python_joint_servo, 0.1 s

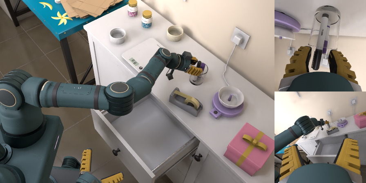R joints 5 20 -4 146 102 64 25, 414 -45 502, 41 91 -9, 86 -42 -30, 82. L joints -6 90 -93 78 151 51 -87, 726 528 337, 84 28 -47, -32 95 -2, 43. Torso joints 101. Camera 538 -372 1310, -6 60 -80, 99 11 1
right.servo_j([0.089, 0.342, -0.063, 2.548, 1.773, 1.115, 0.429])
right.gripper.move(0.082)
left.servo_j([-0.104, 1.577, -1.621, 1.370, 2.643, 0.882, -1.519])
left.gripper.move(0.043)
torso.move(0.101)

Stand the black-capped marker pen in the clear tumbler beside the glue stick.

right.servo_j([0.060, 0.502, -0.066, 2.528, 1.879, 1.058, 0.241])
right.gripper.move(0.049)
left.servo_j([-0.105, 1.576, -1.622, 1.371, 2.643, 0.883, -1.519])
left.gripper.move(0.052)
